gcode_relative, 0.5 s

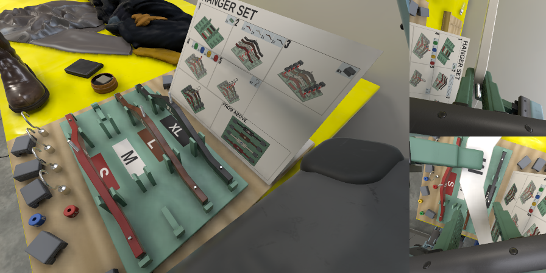R 562 -131 414, 13 18 -97, 59 -81 -7, 46. L 625 -93 408, 28 -90 -33, 6 -32 94, 13. Base. Head -34 52. Camera 218 -42 411, 51 -34 -79, -56 -83 0

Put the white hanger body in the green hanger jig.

T1 G91 G1 X-5.4 Y-7.5 Z39.9
T2 G91 G1 X-13.6 Y9.1 Z-23.5 A9.1 B1.5 C-0.4 S0.2
